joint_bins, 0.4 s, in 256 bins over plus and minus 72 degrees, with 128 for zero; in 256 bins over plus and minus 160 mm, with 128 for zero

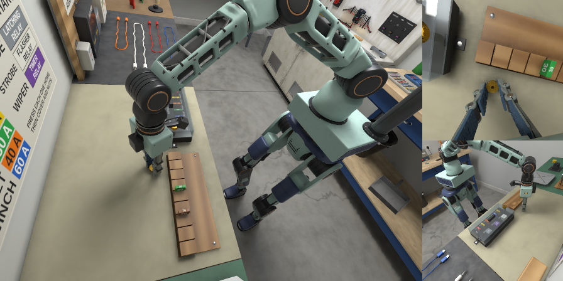R joints 21 64 38 66 -37 62 -2, 656 -20 904, -2 1 -100, -33 94 2, 24. Torso joints 419. Base. Camera 722 289 1445, -40 -50 -77, -90 38 21

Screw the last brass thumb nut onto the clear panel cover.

130 122 134 129 126 134 121 0 130 128 128 128
